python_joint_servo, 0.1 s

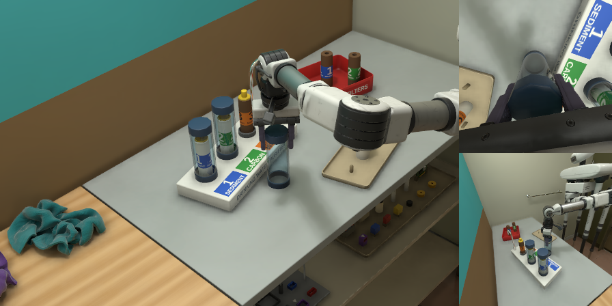R joints -81 106 94 109 77 80 -162, 668 212 972, 1 0 -100, 70 71 1, 58. Torso joints 666. Base. Camera -278 1194 1949, 61 -53 -59, -70 -71 -8
arm.servo_j([-1.412, 1.852, 1.646, 1.896, 1.336, 1.402, -2.821])
arm.gripper.move(0.058)
torso.move(0.666)
base.move(0.000, 0.000, 0.000)

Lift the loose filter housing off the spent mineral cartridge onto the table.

arm.servo_j([-1.413, 1.851, 1.647, 1.898, 1.337, 1.400, -2.822])
arm.gripper.move(0.074)
